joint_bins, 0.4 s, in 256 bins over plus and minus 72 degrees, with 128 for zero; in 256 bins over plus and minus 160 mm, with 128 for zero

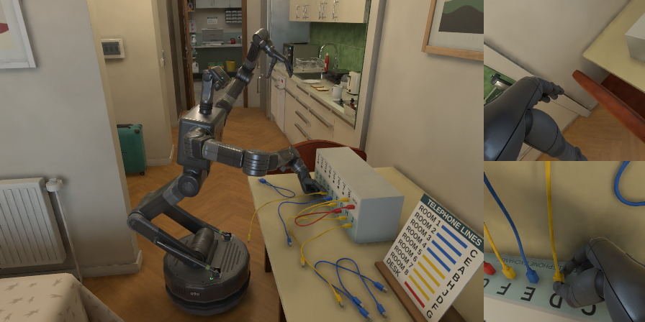R joints 100 32 -105 100 40 -86 -75, 624 -219 847, 87 -48 -10, -9 4 -100, 0, tips 18 38 123, 16 58 125, 6 45 63, -10 43 56, -22 42 51. L joints 155 52 -83 87 101 -112 38, 396 299 1267, 0 0 -100, -100 0 0, 96, tips 15 12 123, 21 -106 124, 4 -106 125, -13 -107 122, -28 -104 102. Torso joints 179. Base. Camera 477 -1520 1557, -15 90 -40, 99 15 -2

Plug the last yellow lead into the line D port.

128 128 128 128 128 128 128 1 129 129 127 128 128 129 128 128 128 128 128 128 128 128 128 128 128 128 128 128 128 128 255 128 128 128 128 128 128 128 128 128 128 128 128 128 128 128 128 128 128 128
